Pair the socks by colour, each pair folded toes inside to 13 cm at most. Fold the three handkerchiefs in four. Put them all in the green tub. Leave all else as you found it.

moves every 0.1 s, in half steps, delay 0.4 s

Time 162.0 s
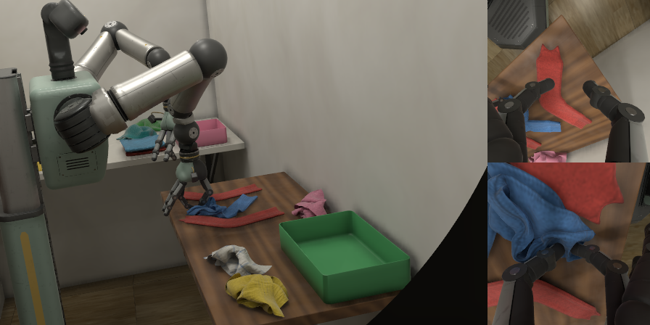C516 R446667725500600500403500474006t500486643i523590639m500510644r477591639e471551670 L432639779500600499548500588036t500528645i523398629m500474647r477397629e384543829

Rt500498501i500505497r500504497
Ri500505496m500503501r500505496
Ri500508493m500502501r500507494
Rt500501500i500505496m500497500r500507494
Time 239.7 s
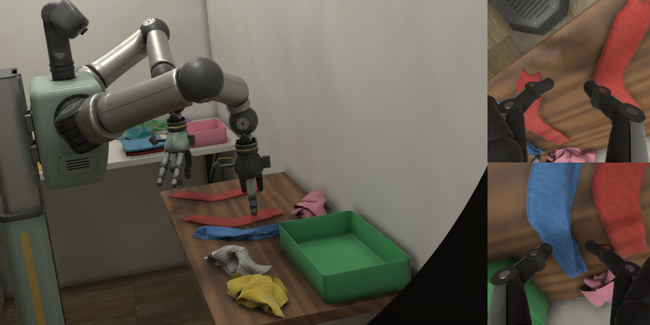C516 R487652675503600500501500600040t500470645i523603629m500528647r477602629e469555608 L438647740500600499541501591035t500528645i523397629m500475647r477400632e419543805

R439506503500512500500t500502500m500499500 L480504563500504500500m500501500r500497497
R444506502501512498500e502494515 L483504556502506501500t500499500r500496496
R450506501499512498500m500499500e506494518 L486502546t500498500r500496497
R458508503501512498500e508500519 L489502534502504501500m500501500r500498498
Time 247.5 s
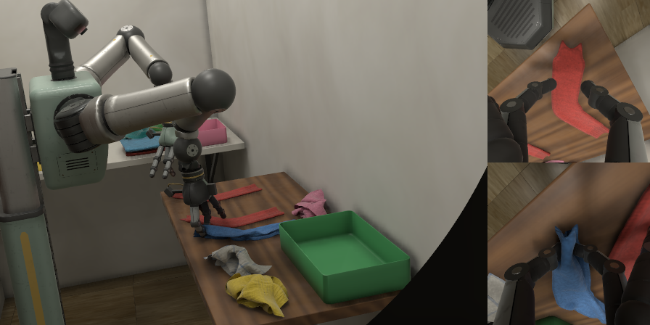C516 R455667676509600498530499595001t500488643i523593637m500507644r477592637e475563618 L431649767500600499548501588030t500525645i523397629m500477647r477400631e397548826

Rr500494503
hold
Rr500497501
hold
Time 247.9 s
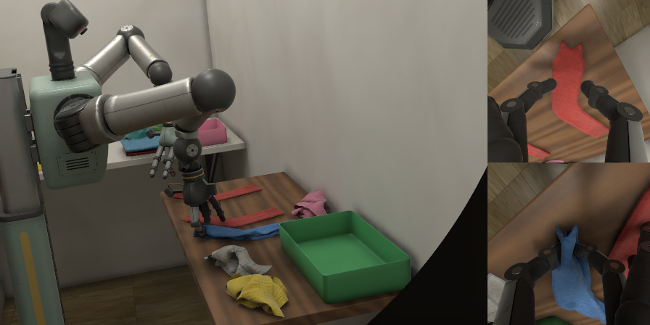C516 R455667676509600498530499595001t500488643i523588640m500507645r477584642e475563618 L431649767500600499548501588030t500525645i523397629m500477647r477400631e397548826

hold
R500498500501500502500
R501492498502498507500
R502488499502498509500t500506498
R502484499504498509500
R504482499503498511500
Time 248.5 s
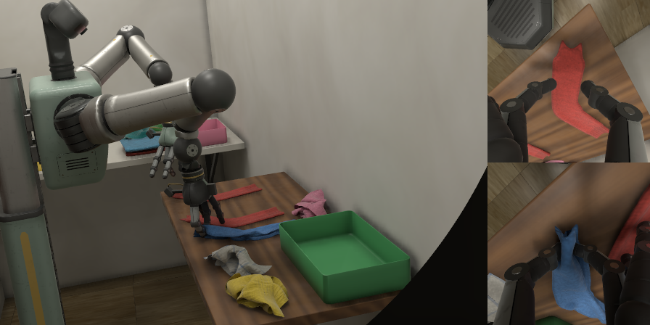C516 R455667676508600498530499595001t500488643i523587641m500507645r477578645e475563618 L431649767500600499548501588030t500525645i523397629m500477647r477400631e397548826

R507482498503498511500m500491496
R509482498503498513500
R509482498503498513500
R511482497503496513500
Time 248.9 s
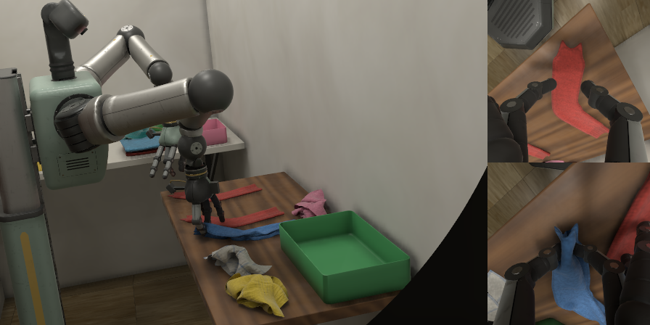C516 R456665675502600500529499596001t500488643i523587642m500507645r477578645e473562612 L431649767500600499548501588030t500525645i523397629m500477647r477400631e397548826

R514484495502496515500
R516484496503496519500
R519486497505496522500
R526488494506496524500
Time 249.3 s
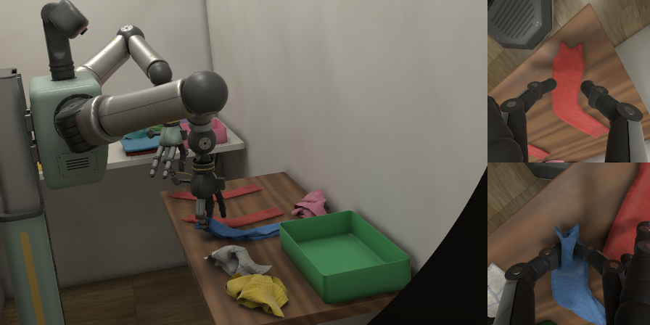C516 R458661675492600502527500596001t500488643i523587642m500507645r477578645e470562606 L431649767500600499548501588030t500525645i523397629m500477647r477400631e397548826

R531490493506496526500
R534490495503496528500
R534492495503494528500
R533496494504494526500
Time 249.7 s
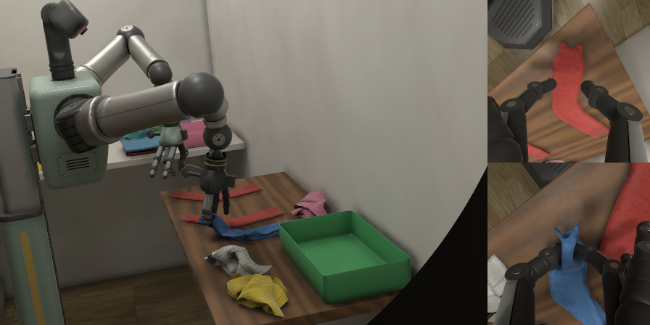C516 R462658674477597504524501597001t500488644i523587642m500507645r477578645e469563603 L431649767500600499548501588030t500525645i523397629m500477647r477400631e397548826

R531498493504496524500e516500535
R528500495505496522500e517498539
R526502496503496519500
R524506496501496519500e519498555
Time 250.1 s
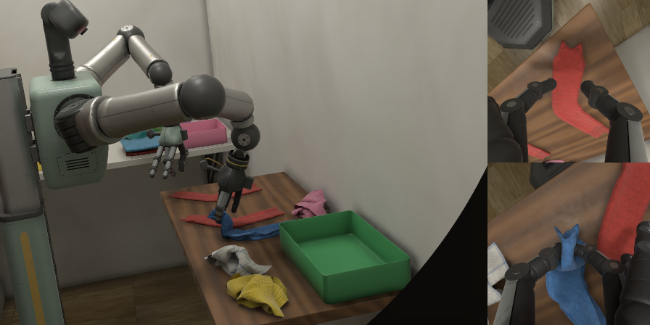C516 R469656673457590506520503598001t500488644i523587642m500507645r477578645e471564607 L431649767500600499548501588030t500525645i523397629m500477647r477400631e397548826

R522508495502496517500e517492562
R522508495502496517500
R517508496502496515500
R515510498502498515500
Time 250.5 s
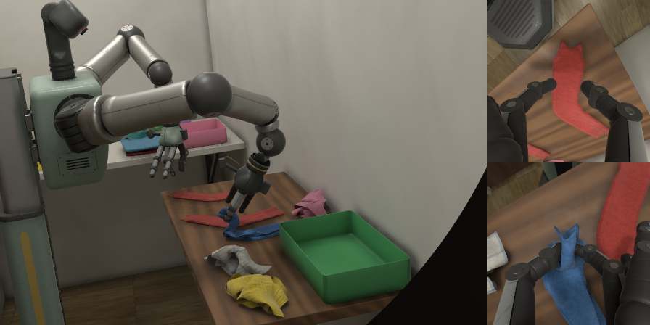C516 R475656672442581507516503599001t500488644i523587642m500507645r477578645e474563616 L431649767500600499548501588030t500525645i523397629m500477647r477400631e397548826

R515510498501498513500
R513512497501496513500
R511510497501496511500
R509508498502498509500
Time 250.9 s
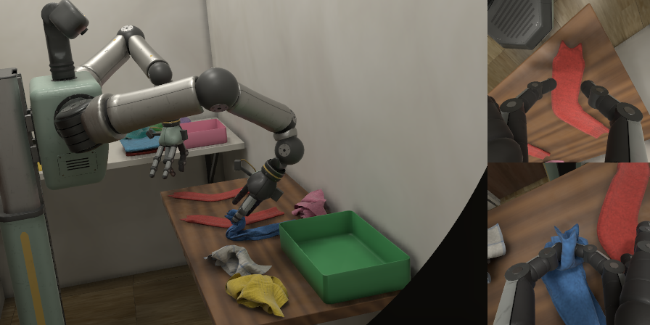C516 R479658672432573507513503599001t500488644i523587642m500507645r477578645e478564628 L431649767500600499548501588030t500525645i523397629m500477647r477400631e397548826

R506508500500498506500e505530559
R502504499501498504500
hold
R496500499
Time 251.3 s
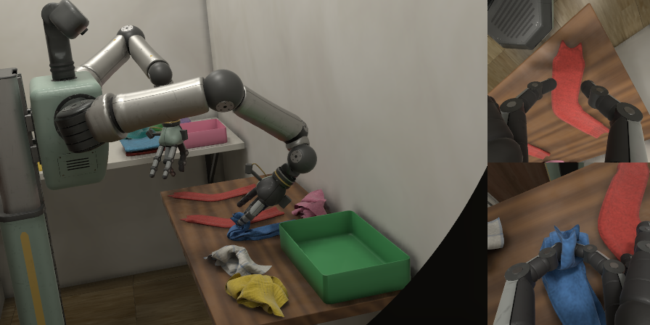C516 R483661671425566507511503599001t500488644i523587642m500507645r477578645e479567640 L431649767500600499548501588030t500525645i523397629m500477647r477400631e397548826

hold
hold
R496498499
hold
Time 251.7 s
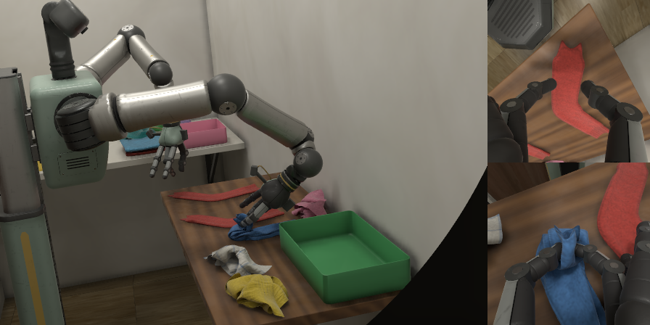C516 R484661671423564506510502599001t500488644i523587642m500507645r477578645e480570645 L431649767499600499548501588030t500525645i523397629m500477647r477400631e397547826

R494498498
hold
hold
hold
R501500498501502496500
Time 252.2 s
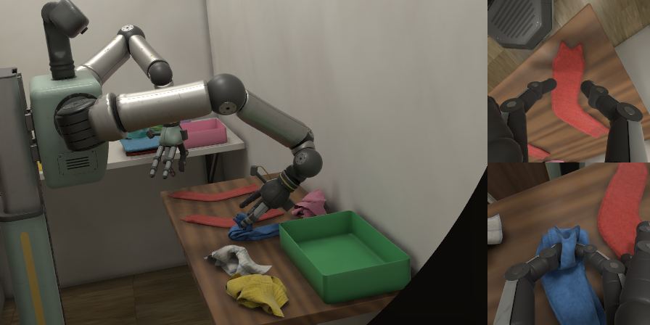C516 R484661671423564506510503599001t500488644i523587642m500507645r477578645e480570645 L431649767500600499548501588030t500525645i523397629m500477647r477400631e397547826

R505502497504502493500
R505502495506500493500
R503502495504500493500e497488479
R501500498504500493500
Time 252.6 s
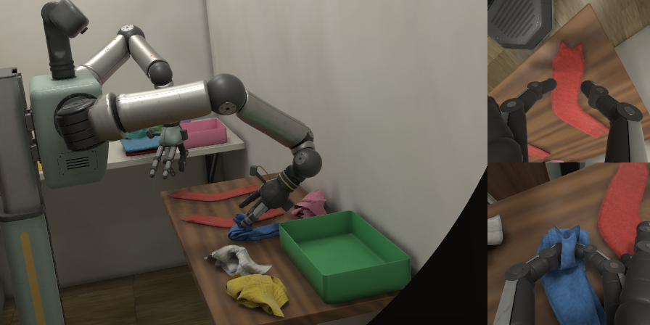C516 R484662671424565507511502599001t500488644i523587642m500507645r477578645e480570643 L431649767500600499548501588030t500525645i523397629m500477647r477400631e397547826

R498498499503500495500
Rt500503499i500504497m500496498r500506497
R498498499501500498500t500499500i500508494m500502500r500517491e499492502
Rt500493501i500514489m500510502r500516491 L498500499
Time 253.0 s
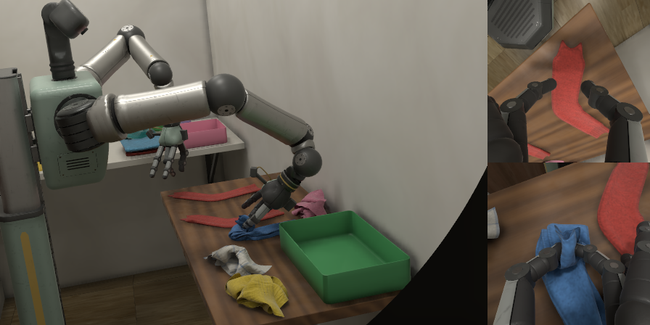C516 R485662670428568509511498599001t500488644i523587642m500507645r477578645e479568637 L431649767500600499548501588030t500525645i523397629m500477647r477400631e397548826

R498498499499500498500t500496501i500513490m500507502r500514490
Rt500494501m500508501
R499496498501500498500t500497501m500503501r500506495
R497496497501502498500t500495500m500505500
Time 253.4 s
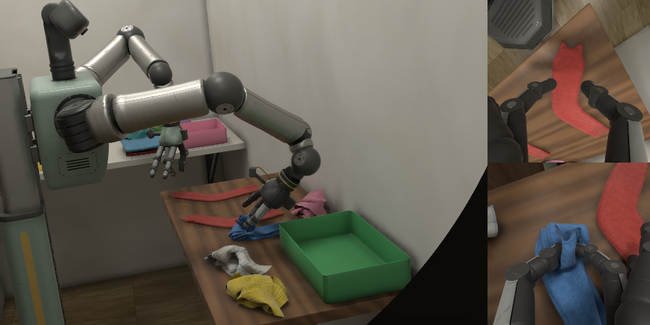C516 R485662671429569510511497599006t500487644i523594636m500510645r477593637e479567635 L431649767500600499548501588030t500525645i523397629m500477647r477400631e397548826

R496496499501502496500t500498500m500502500
R498498499499500496500t500495500m500504500
R500496500500498494500t500493500m500507500r500504497
R500494500501496490500t500490500m500510500
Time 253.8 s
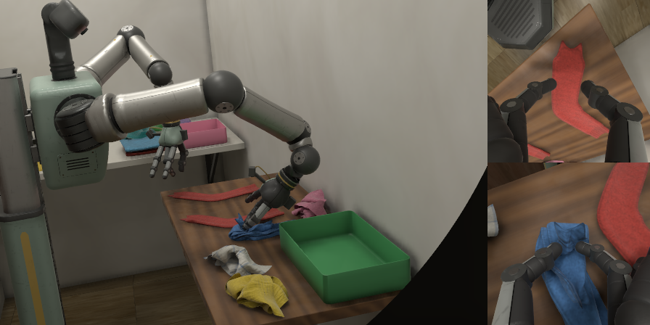C516 R486662671430571510511498599018t500482645i523603629m500517647r477596635e479566634 L431649767500600499548501588030t500525645i523397629m500477647r477400631e397548826

R501488498502494486500t500499500m500501500r500504496
R502484499501492482500t500498500m500501500r500503497
R506482500501492482500t500496500m500503500
R508480500501492482500t500495500m500505500
